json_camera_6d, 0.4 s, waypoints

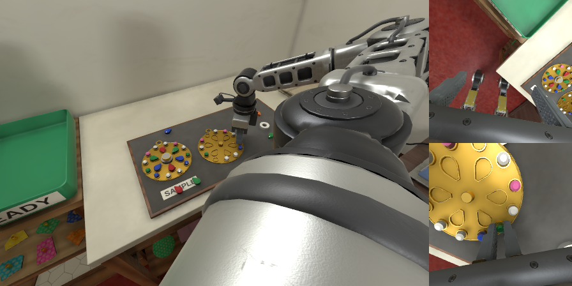R 88 -16 637, 0 71 71, 26 -69 68, 12. L -359 14 214, 0 71 71, 50 -61 61, 110. Base. Head -60 45. Camera 1250, 0 -71 -71
{"right": {"position": [0.088, -0.016, 0.637], "rotation": [-0.966, -0.182, 0.183, 0.258, -0.685, 0.681], "gripper": 0.012}, "left": {"position": [-0.359, 0.014, 0.214], "rotation": [-0.866, -0.354, 0.353, 0.500, -0.613, 0.611], "gripper": 0.110}, "base": [0.000, 0.000, 0.000], "head": [-1.047, 0.787]}

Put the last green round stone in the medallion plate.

{"right": {"position": [0.088, -0.014, 0.639], "rotation": [-0.965, -0.185, 0.188, 0.264, -0.685, 0.679], "gripper": 0.027}, "left": {"position": [-0.360, 0.014, 0.214], "rotation": [-0.866, -0.354, 0.354, 0.500, -0.613, 0.612], "gripper": 0.110}, "base": [0.000, 0.000, 0.000], "head": [-1.045, 0.787]}
